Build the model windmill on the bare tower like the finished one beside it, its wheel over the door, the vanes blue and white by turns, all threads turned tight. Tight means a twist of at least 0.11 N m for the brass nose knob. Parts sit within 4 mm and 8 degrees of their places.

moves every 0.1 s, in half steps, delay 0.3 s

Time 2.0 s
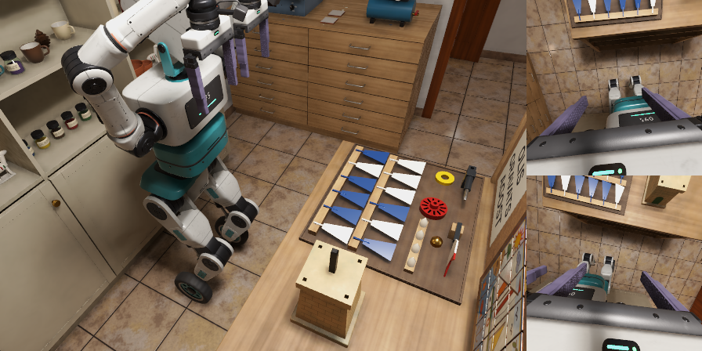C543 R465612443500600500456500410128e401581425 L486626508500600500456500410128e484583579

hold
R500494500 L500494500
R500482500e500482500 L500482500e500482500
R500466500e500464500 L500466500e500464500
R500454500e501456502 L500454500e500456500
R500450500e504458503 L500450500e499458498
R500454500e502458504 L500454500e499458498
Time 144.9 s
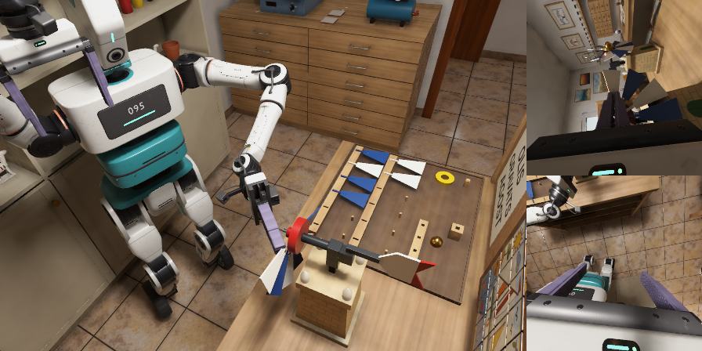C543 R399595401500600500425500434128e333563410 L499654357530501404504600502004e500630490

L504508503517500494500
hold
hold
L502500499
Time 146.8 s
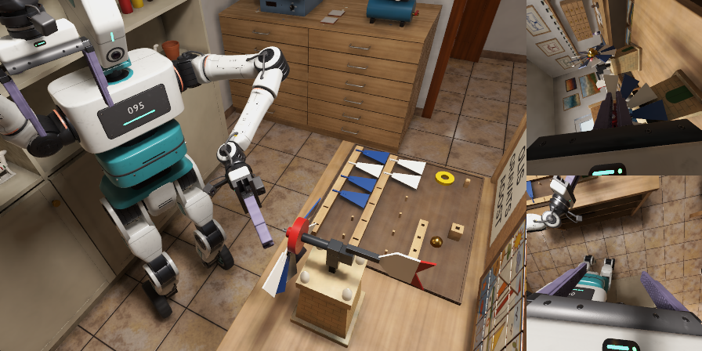C543 R399595401500600500425500434128e333563410 L491659366535517408506598520009e498617489

L579540606475452557500e522550561
L584538603474452558500e519542564
L585540600474450558500e517530568
L585538600474450556500e510520569
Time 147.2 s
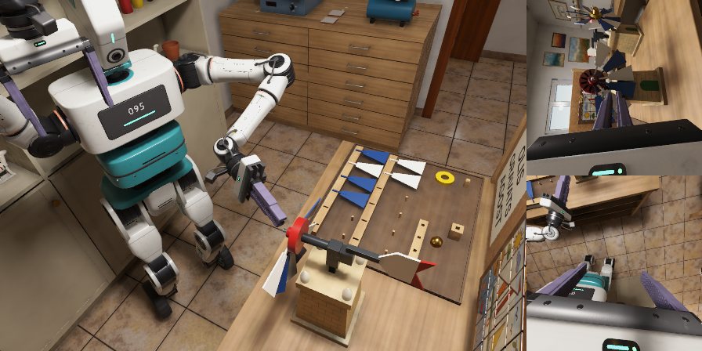C543 R399595401500600500425500434128e334563410 L502668388556520420466594499009e504627499

L584538599476452555500
L584536599476454555500
L579540599476454555500
L577542598476454555500e493500578
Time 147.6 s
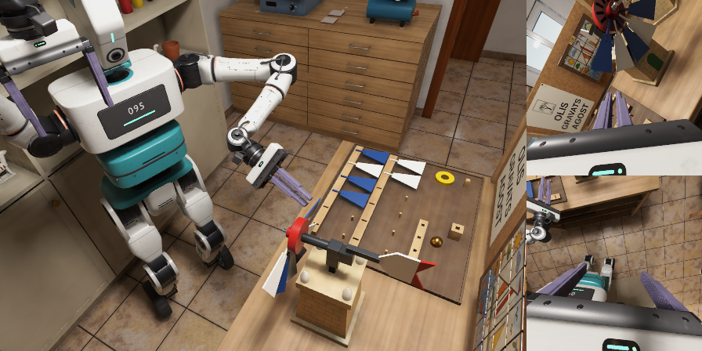C543 R399595401500600500425500434128e333563410 L520676411571534439436567464009e507634514

L571550596477456552500e490496577
L565554593478458549500e485500573
L553568583483464542500e485504559
L540576565487472531500
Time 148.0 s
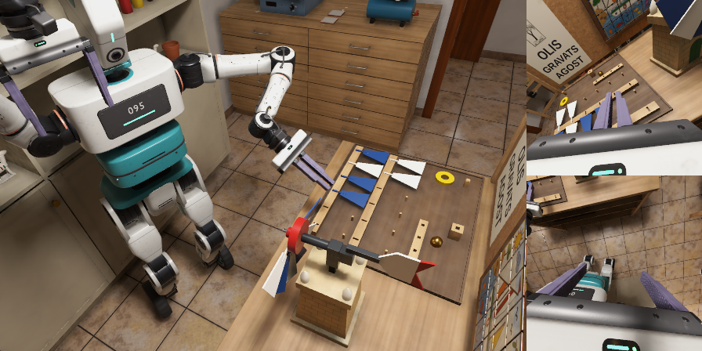C543 R399595401500600500425500434128e333563410 L538685433571555456434529431009e507636533

L523570540492484520500
L508554516497494508500
L502530504
L500510500
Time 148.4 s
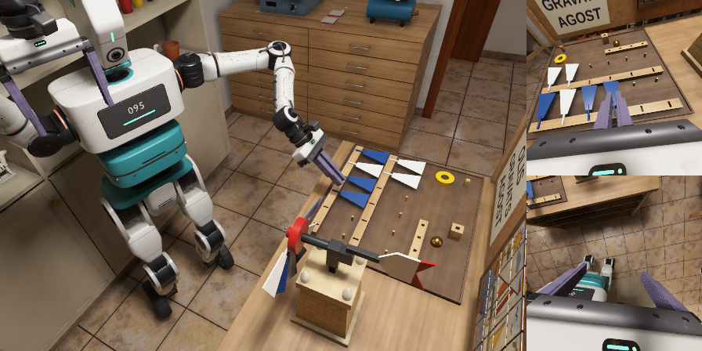C543 R399595402500600500425500434128e333563410 L549701449562570464449502414009e504637546

hold
hold
L497512499500500500506
L497522499
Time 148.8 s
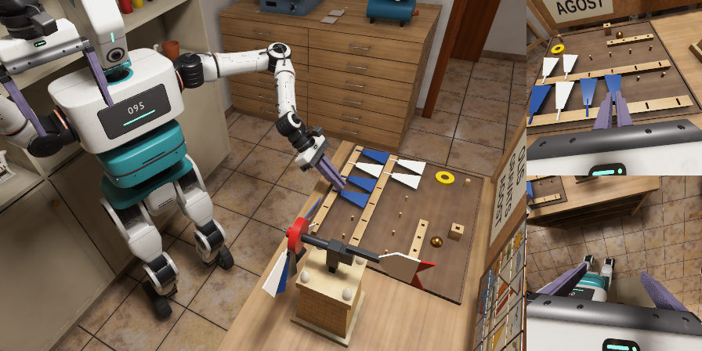C543 R399595401500600500425500434128e333563410 L549706451561571465450500413009e503639547

L497526499
L498522501
hold
L500502500
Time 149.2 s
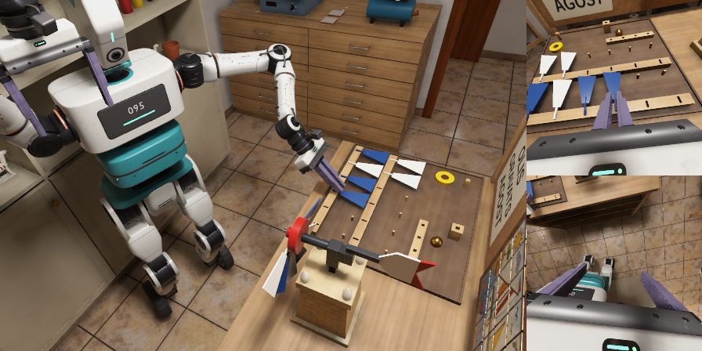C543 R399595401500600500425500434128e333563410 L549709450561571465450500413015e504640546

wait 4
L502500499500500500485
hold
L500500500
hold
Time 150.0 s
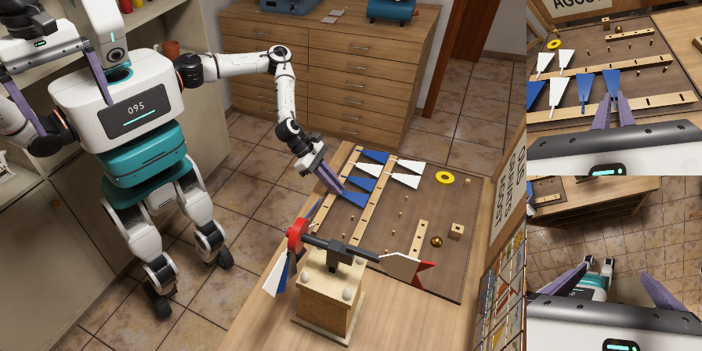C543 R399595401500600500425500434128e333563410 L549712450561571465450500413015e504641546

hold
hold
L500492500
L500476500
L497458499499500498500
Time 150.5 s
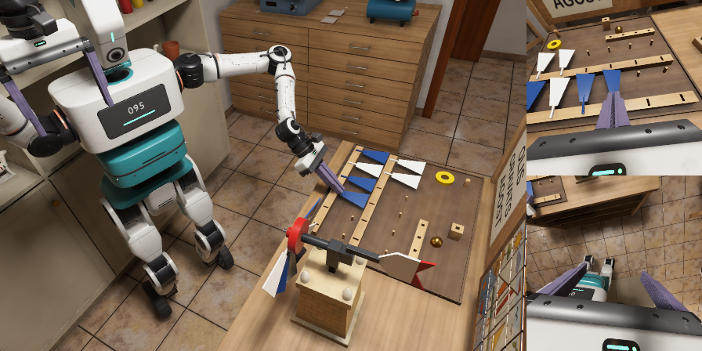C543 R399595402500600500425500434128e333563410 L549712450561571465450500413004e504641546

L494448496500502496500
L475446486502508486500
L448444468505516470500e506492486
L426450452508524458500
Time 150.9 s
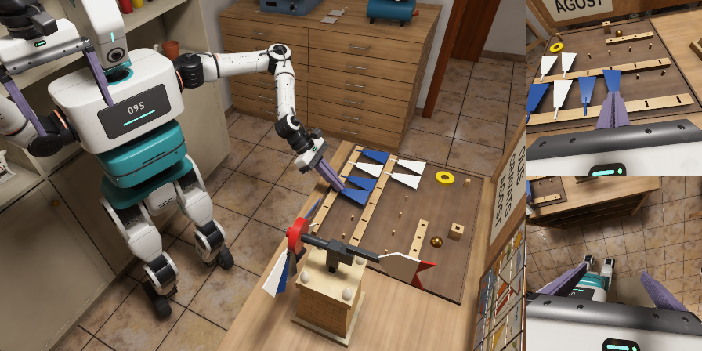C543 R399595401500600500425500434128e333563410 L549707450562570465450500413004e503640547

L411458440509530448500
L405462432509534444500
L406462425509534442500e510532414
L408460421509534442500e506526405
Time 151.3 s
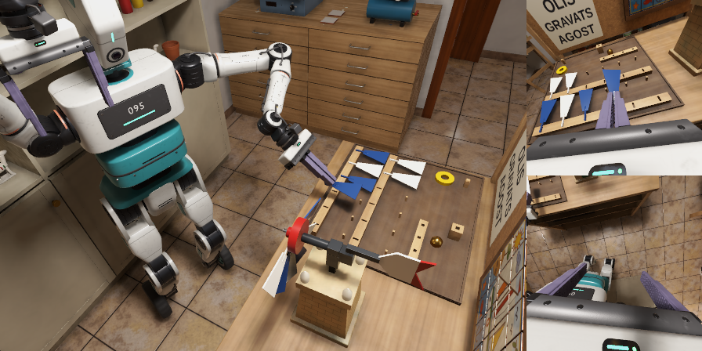C543 R399595402500600500425500434128e333563410 L538695444570558459442515420004e504639544

L412458415509534442500e501520405
L416452410509534444500e494514409
L422450408509532444500e492502414
L429448404509532446500e490490422
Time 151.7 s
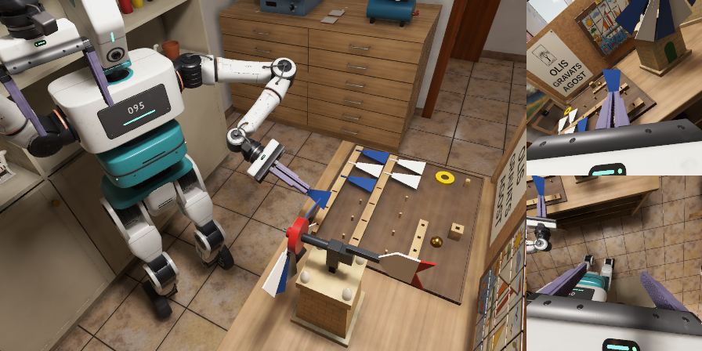C543 R399595402500600500425500434128e333563410 L517686428577529443437547439004e507645525

L436444400508530449500e490478431
L443442397509530453500e487462435
L451442395509528455500e487458444
L462440394509526460500e487454453
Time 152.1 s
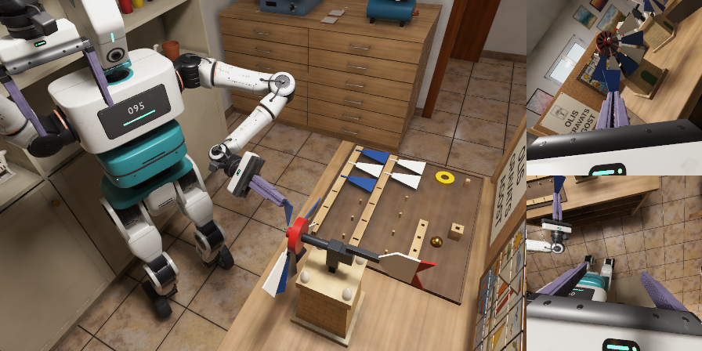C543 R399595401500600500425500434128e333563410 L500675407567501426451576457004e505646506

Re500500500 L475440394508524462500e484452456
L495444397506520468500e483456462
L515452405505516475500e484460468
L529468425505512484500
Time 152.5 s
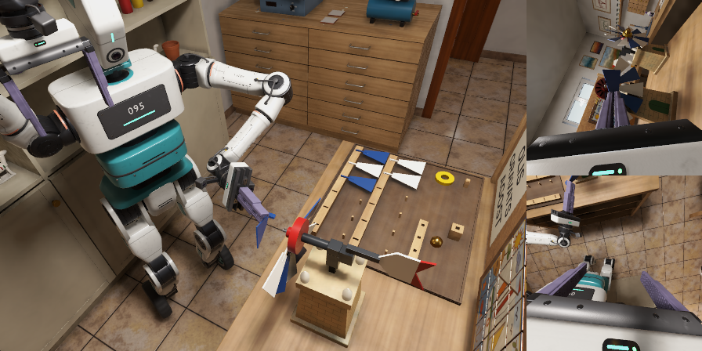C543 R399595401500600500425500434128e334563410 L488662384548486413474592470004e501638492

L539484453503506492500
L531496477
L517500494
hold
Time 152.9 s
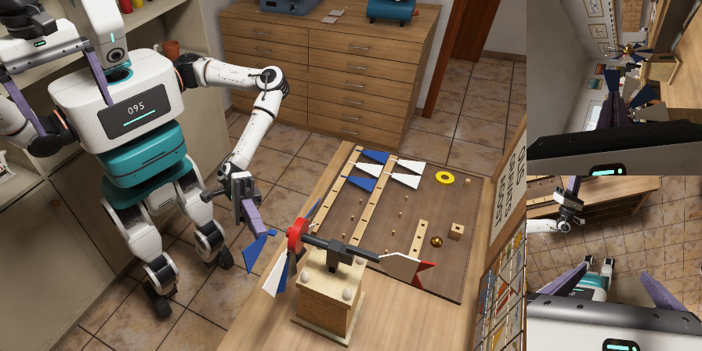C543 R399595401500600500425500434128e333563410 L490651363533481408490597476004e498629485

hold
hold
hold
L502500499
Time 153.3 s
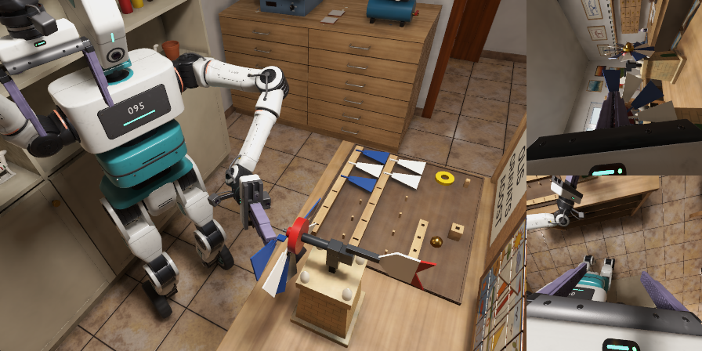C543 R399595401500600500425500434128e333563410 L494651360532480407491597477004e498630485

L505498497499500503500
L506498495496500505500
L508498494496500505500
L511498495
L511498495498500501500
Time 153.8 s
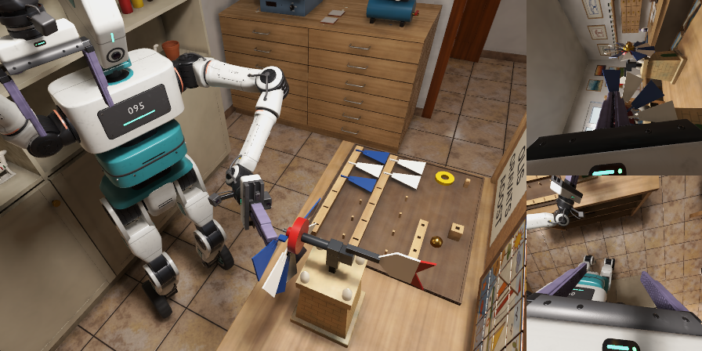C543 R399595401500600500425500434128e333563410 L495650360532480407490596476004e498630485

L509498495
L509500495502500499500
L511502495504500498500
L511502495505500497500e497490495
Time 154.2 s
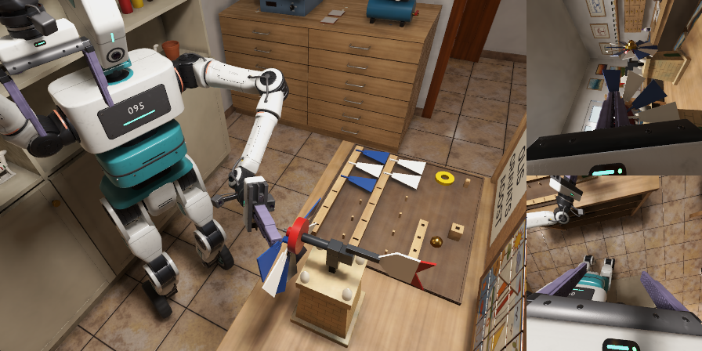C543 R399595402500600500425500434128e333563410 L497650359533479408488596474004e498631484

L508506494512500494500e498472501
L504510495525500487500
L501514497530498485500
L502514499529498485500
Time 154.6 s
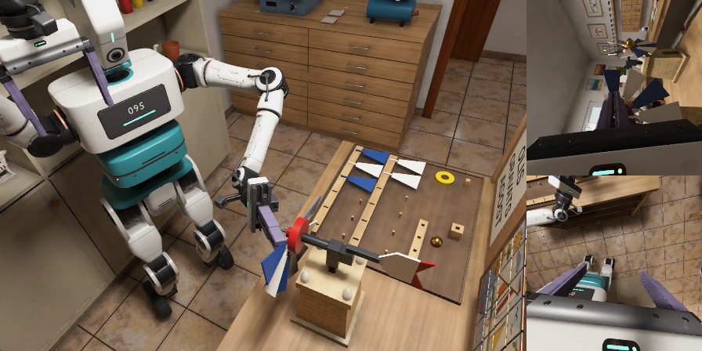C543 R399595401500600500425500434128e333563410 L499651357532481407490597477004e498630484

L502510499521500492500
hold
L502502499
hold
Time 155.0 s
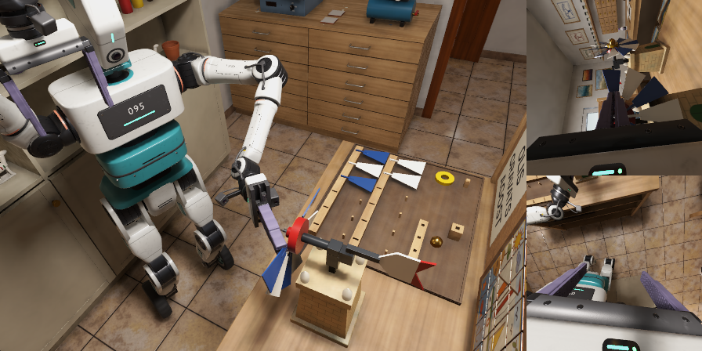C543 R399595402500600500425500434128e334563410 L499653357532498405500600498004e497621485

L502502499500500500500
hold
L502500499500500500510
L502500499500500500506
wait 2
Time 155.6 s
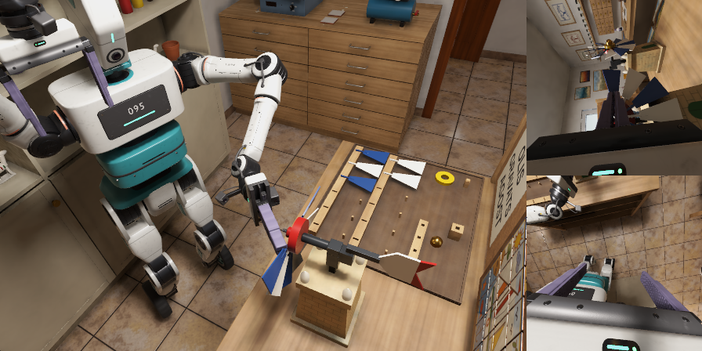C543 R399595402500600500425500434128e334563410 L499654357532499405501600500004e497619485

hold
hold
L495500503
L479502511
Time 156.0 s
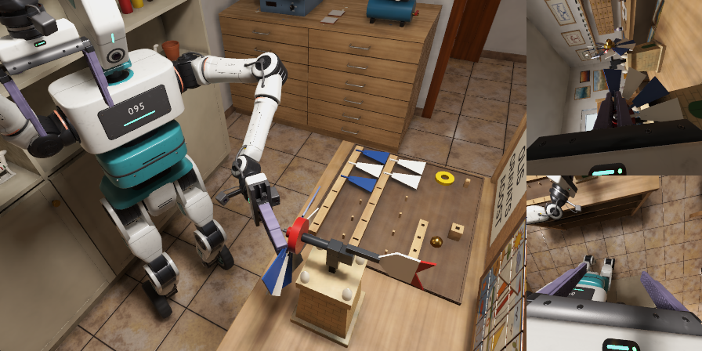C543 R399595401500600500425500434128e334563410 L499654357532499405501600500009e497619485

L466502522498498501500
L462506535498496505500e503494505
L472516555497492513500e506498512
L500528583492482524500e518516531
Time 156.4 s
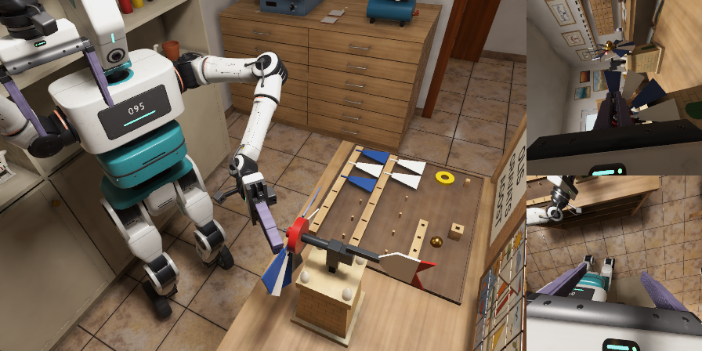C543 R399595401500600500425500434128e334563410 L496654359532499405501600499009e497619485

L530538604489476535500e527534549
L555538609487472540500e534538566
L570536606487470540500e530534572
L581534602487470540500e525528579
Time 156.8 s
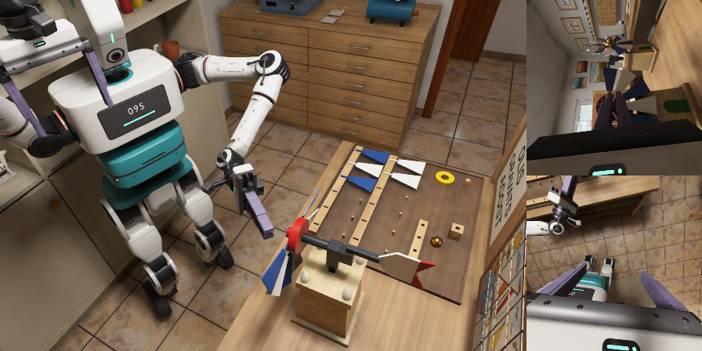C543 R399595401500600500425500434128e333563410 L493659373541501409487599495009e499620489

L588534599488470542500e519520582
L591528595488470542500e514512585
Re502502499 L593528594487470540500e507512589
L595528591489472539500e501512589
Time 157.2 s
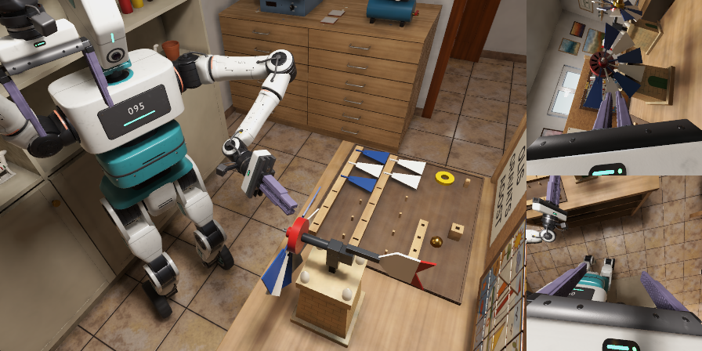C543 R399595401500600500425500434128e333563410 L509666397559508420460589480009e505627505

L595526586489472539500e496504585
L597524585488472538500e491502579
L597526585488472538500e487500576
L598528582489472539500e485500568
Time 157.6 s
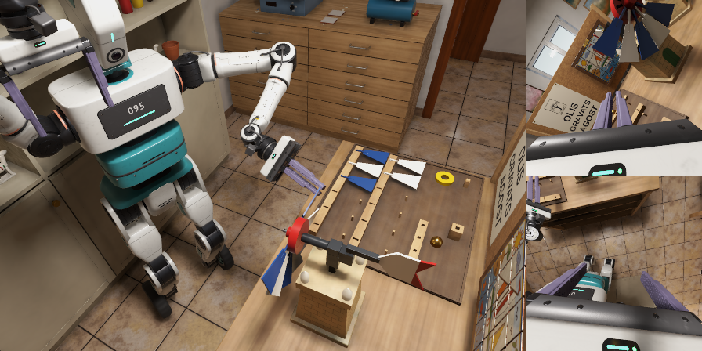C543 R399595401500600500425500434128e333563410 L530673417571522433441571461009e507630525

L599526580489472539500e484498557
L598528578490474537500e484498548
L597530576490474537500e488496533
L597534576490472537500
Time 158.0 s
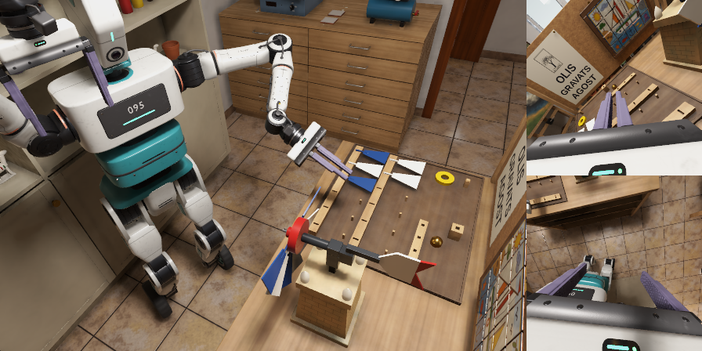C543 R399595402500600500425500434128e333563409 L552679436575539446434547442009e505630542

L598538574490474537500
L596546570490474537500
L589554565490476534500
L575564554492480529500
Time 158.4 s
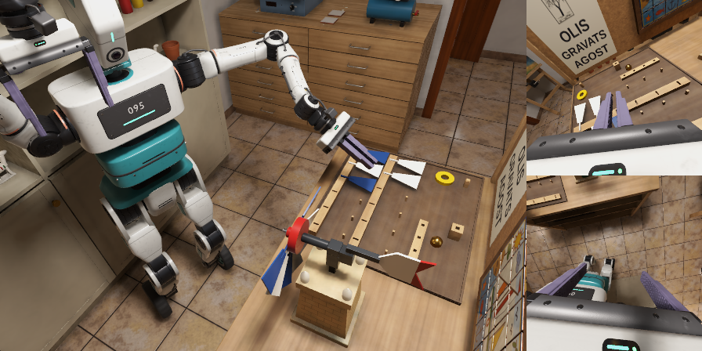C543 R399595402500600500425500434128e333563410 L574686453571555457437522425009e502629550

L557568541493484522500
L531562522497490511500e509508469
L511546508500496504500
L500520500
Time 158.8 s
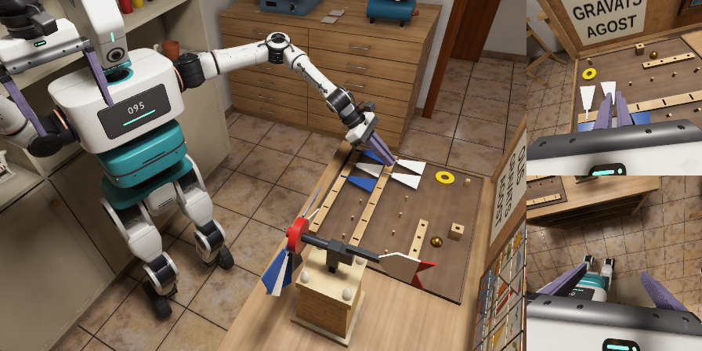C543 R399595401500600500425500434128e333563410 L593698466563569463447503415009e504630547

hold
hold
hold
L498512501500498500506
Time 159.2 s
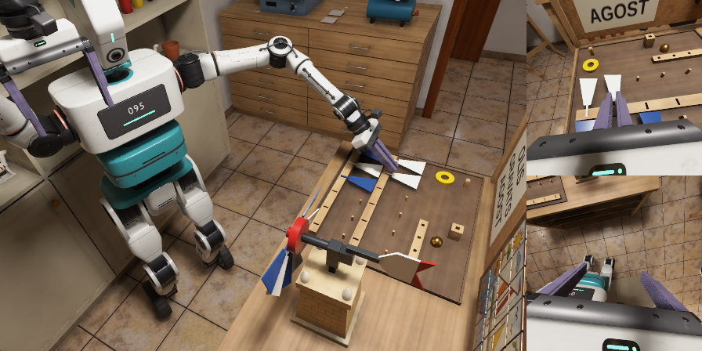C543 R399595401500600500425500434128e333563410 L595706468561571465450500413009e505632542

L496524502
L497528499
L500522500
L500512500
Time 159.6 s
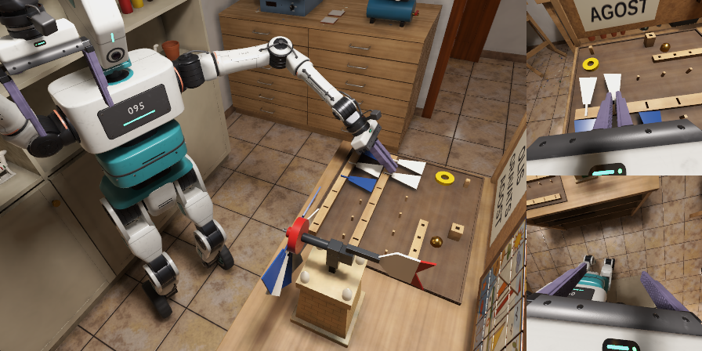C543 R399595401500600500425500434128e333563410 L595708468562571465451500413010e505632542

hold
hold
L500500500500500500485
hold
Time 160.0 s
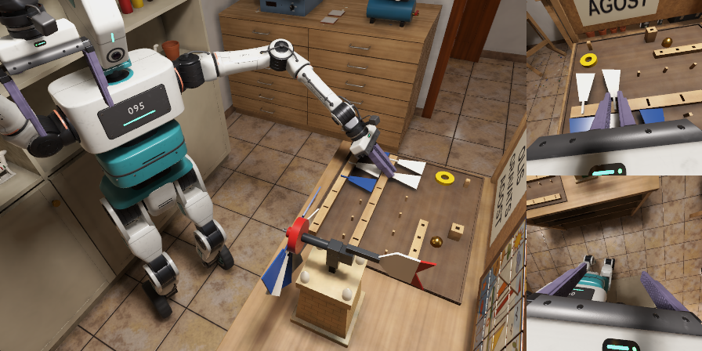C543 R399595401500600500425500434128e333563410 L595712468562571465451500413015e505634541

hold
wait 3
L500496500
L500482500
L498466501
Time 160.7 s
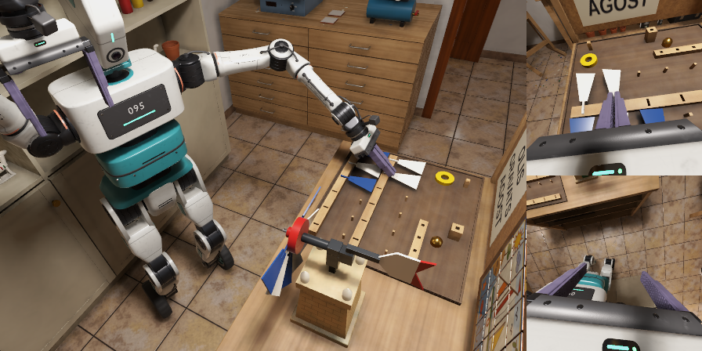C543 R399595402500600500425500434128e333563410 L595712468562571465451500413004e505634541

L495452498500502496500
L487446493501506488500
L470448486502510477500
L453452479501516466500
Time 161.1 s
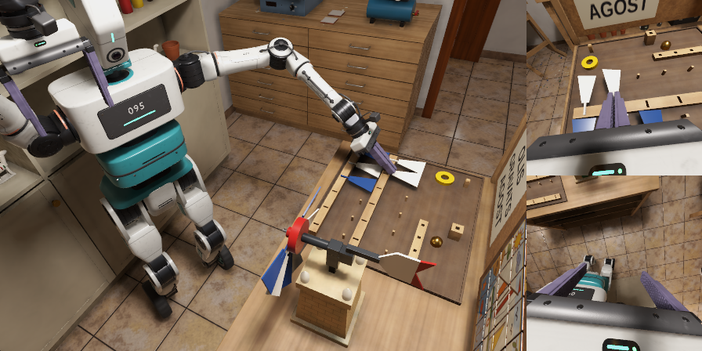C543 R399595401500600500425500434128e333563410 L595708468562571465451500413004e505633542

L443456473500520460500
L436458467500520455500
L427458463502522452500
L416458458502524447500
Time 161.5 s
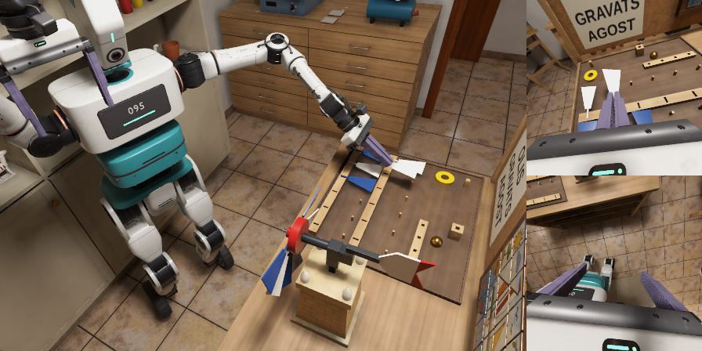C543 R399595401500600500425500434128e333563410 L588696465570560461445510417004e502632551

L404456452501526445500
L393454444500526446500
L390456442500526446500
L390458439501524448500
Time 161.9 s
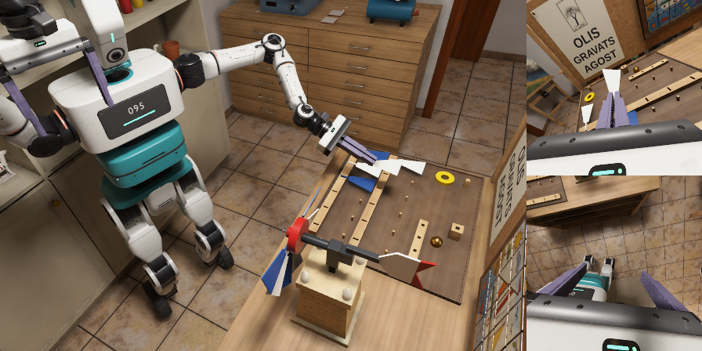C543 R399595401500600500425500434128e333563410 L572687457579533449440532427004e499636558

L393460435501522453500e519516454
L394460433501520457500
L397460429501518459500
L399464426502518463500
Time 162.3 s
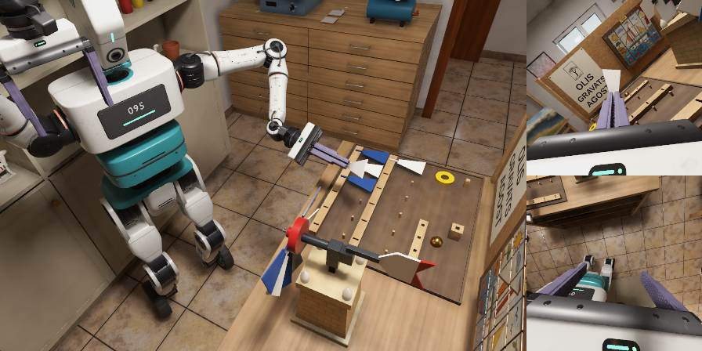C543 R399595401500600500425500434128e333563410 L548678445575502434445556438004e500640555

L403462424501516466500e516518427
L407464419500514469500e516514420
L411464413502514472500e508516415
L418464409501512475500e505512412
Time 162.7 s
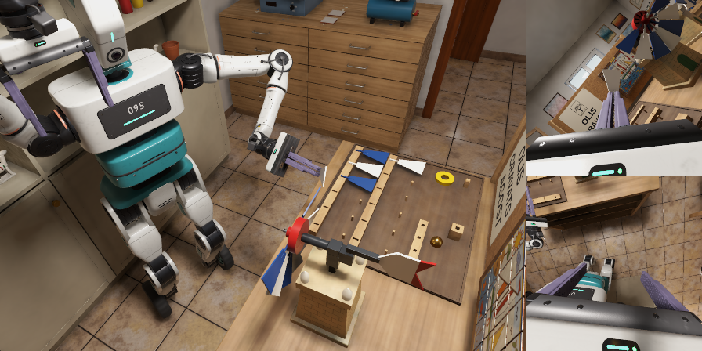C543 R399595401500600500425500434128e333563410 L524669430562481424456572446004e504645542

L425464406500510478500e499508406
L431466400502510481500e494500404
L440466396501508484500e488498405
L452466392503506487500e481494406
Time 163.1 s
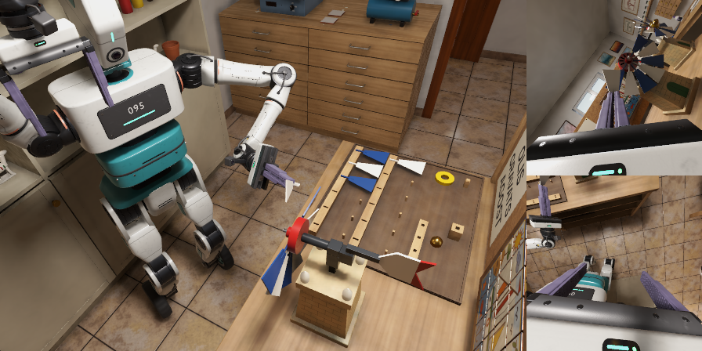C543 R399595402500600500425500434128e333563410 L504661411549469419468580450004e506648523

L465470388502506490500e476488409
L483472387501506493500
L505476394
L524484414502502499500
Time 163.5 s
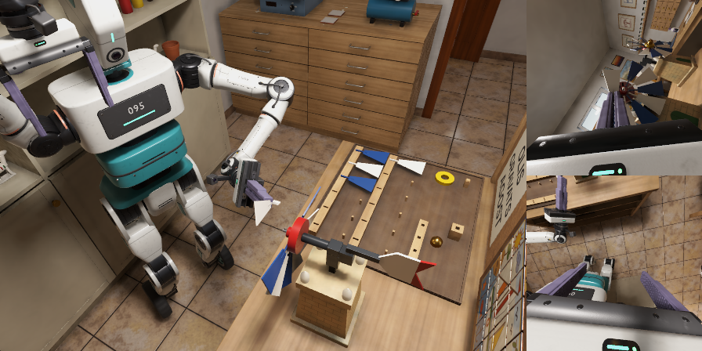C543 R399595401500600500425500434128e333563410 L491653388540463416476584452004e503648501

L535492446502500499500e486486469
L534498474e495486487
L520500490e500498500
L506502499
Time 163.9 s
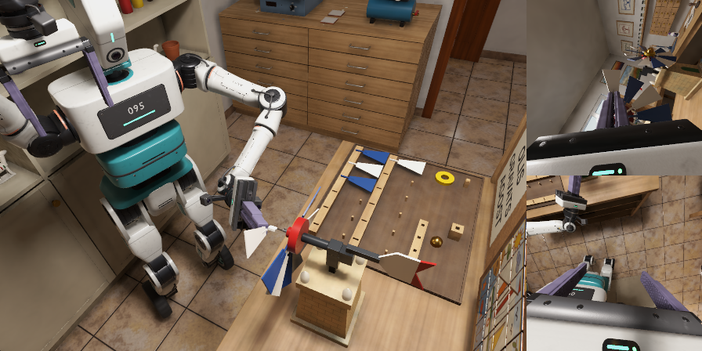C543 R399595401500600500425500434128e333563410 L490648365536461415478585452004e497647485

hold
hold
hold
hold
